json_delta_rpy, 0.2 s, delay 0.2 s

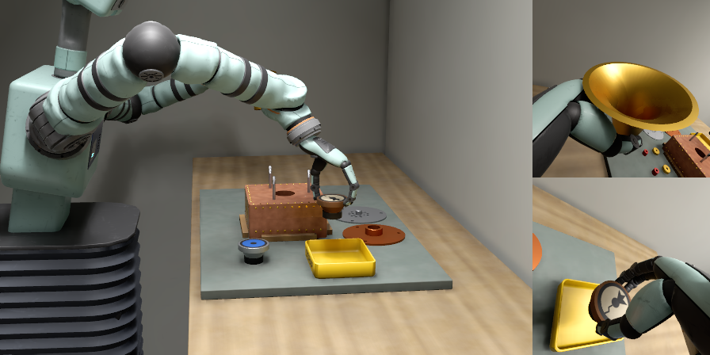R 584 -333 983, -1 1 -100, 80 -60 -1, 50, tips 12 8 104, 21 71 105, 5 71 105. L 498 303 1079, 0 -95 -31, -100 0 0, 28, tips 13 -19 104, 20 -58 105, 5 -60 105. Base. Camera 349 -1661 1363, 8 97 -25, 100 -9 -1

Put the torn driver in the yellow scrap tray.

{"right": {"position": {"x": 0.8, "y": -3.5, "z": -14.8}, "rotation": {"roll": -0.1, "pitch": 0.1, "yaw": -0.4}, "grip": 0.44}, "left": {"grip": 0.16}}
